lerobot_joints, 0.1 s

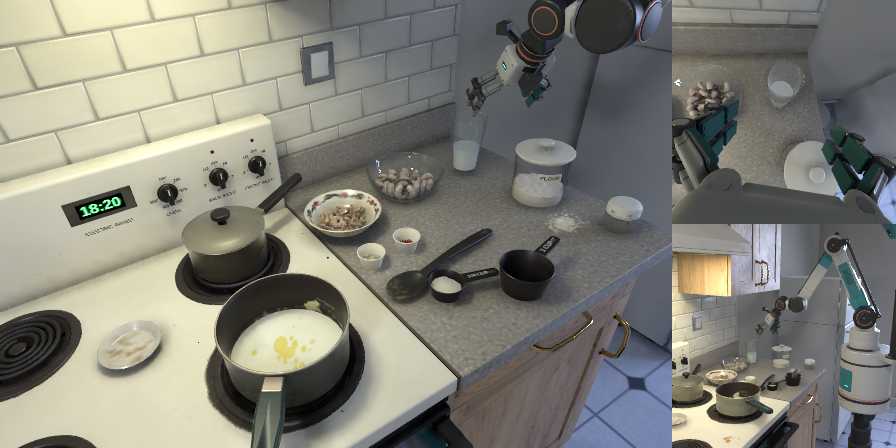R joints 41 27 149 -15 59 -152, 464 -445 217, 25 -51 -82, -90 -44 0, 120. Torso joints 291. Camera 554 569 589, 24 -79 -57, -97 -24 -7
{"j1.pos": 40.5, "j2.pos": 26.8, "j3.pos": 149.0, "j4.pos": -15.3, "j5.pos": 58.6, "j6.pos": -152.4, "grip.pos": 100, "t1.pos": 290.9}

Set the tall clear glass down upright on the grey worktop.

{"j1.pos": 40.5, "j2.pos": 26.9, "j3.pos": 149.0, "j4.pos": -15.3, "j5.pos": 58.7, "j6.pos": -152.4, "grip.pos": 100, "t1.pos": 290.9}
